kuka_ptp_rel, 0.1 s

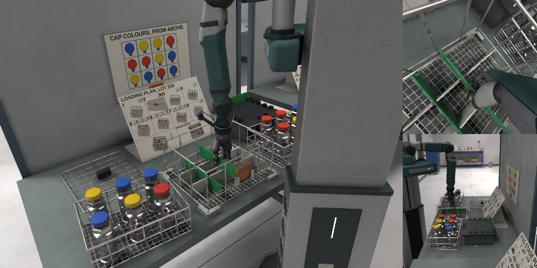R joints -81 84 102 -7 120, 96 372 819, -47 39 -79, 63 -49 -61, 0, tips 20 61 114, 23 71 97, 5 73 103. Torso joints 930. Base. Camera -835 268 1443, 87 14 -46, 13 -99 -6

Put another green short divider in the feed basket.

PTP_REL {A1 -0.02, A2 0.41, A3 -0.41, A4 0.00, A5 0.02}
